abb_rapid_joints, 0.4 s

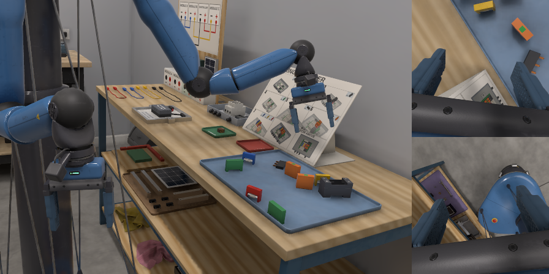R joints 11 -13 127 0 -107 -138, 359 -268 54, 11 -2 -99, -79 -61 -8, 94. L joints 27 27 91 17 -102 82, 605 407 152, 36 -14 -92, -91 -24 -32, 91. Torso joints 762. Base. Camera 888 -737 472, -47 82 -32, 85 52 8
T_ROB_R: MoveAbsJ [10.7,-13.4,126.7,0.0,-106.7,-138.0], vmax, fine, tool0;
T_ROB_R: g_MoveTo 94.0;
T_ROB_L: MoveAbsJ [26.6,27.4,90.9,16.9,-101.9,82.1], vmax, fine, tool0;
T_ROB_L: g_MoveTo 91.1;
Set_torso [761.6];
Set_base [0.0,0.0,0.0];

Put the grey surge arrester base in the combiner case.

T_ROB_L: MoveAbsJ [17.9,38.1,66.2,18.4,-93.9,105.4], vmax, fine, tool0;
